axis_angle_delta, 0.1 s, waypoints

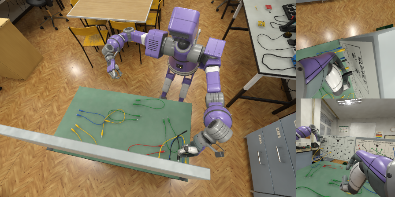R 373 -345 231, 22 62 -75, 88 20 42, 10, tips 18 29 106, 18 65 108, 7 43 74, -10 40 66. L 720 179 326, 57 -76 -30, 3 -34 94, 1, tips 18 -35 106, 19 -56 108, 6 -45 63, -10 -43 56. Base. Camera 844 119 1018, -43 -23 -87, -41 91 -4

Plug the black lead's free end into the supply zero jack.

right position: 0.1 0.1 0.0; rotation: 0.72 -0.25 -0.65 0.2; gripper: 1.0; thumb: 0.0 0.0 0.0; index: 0.0 0.1 0.0; middle: 0.0 0.0 -0.1; ring: 0.0 0.0 0.0
left position: 0.4 0.0 0.0; rotation: 0.30 -0.69 0.65 0.2; gripper: 0.0; thumb: 0.1 -0.9 -0.5; index: 0.2 1.0 -0.7; middle: 0.0 0.0 0.0; ring: 0.0 0.1 0.0
base: 0.0 0.0 0.0
